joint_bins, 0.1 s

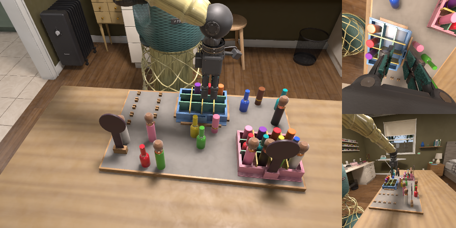R joints 128 19 55 101 -56 -67 -11, 709 29 153, 0 0 -100, 96 -27 0, 34. Torso joints 540. Camera 1295 -151 679, -69 6 -72, 13 99 -5

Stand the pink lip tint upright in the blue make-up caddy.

124 125 128 118 128 127 123 77 128
